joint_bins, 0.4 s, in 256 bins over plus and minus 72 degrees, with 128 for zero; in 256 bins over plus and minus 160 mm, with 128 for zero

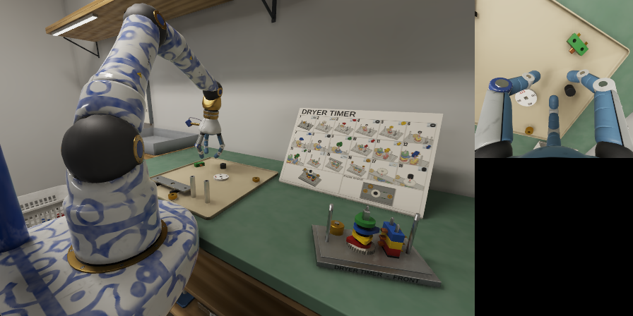R joints -40 40 -28 86 30 58 8, 545 227 81, 0 14 -99, 100 -9 -2, 50, tips 0 -33 147, 28 16 147, -28 16 147. Torso joints 523. Base. Camera -96 -367 320, 79 55 -29, 57 -82 0

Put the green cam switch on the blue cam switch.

122 144 126 103 135 137 156 89 128 128 128 128 128 128 128 128 128 127 128 128 128
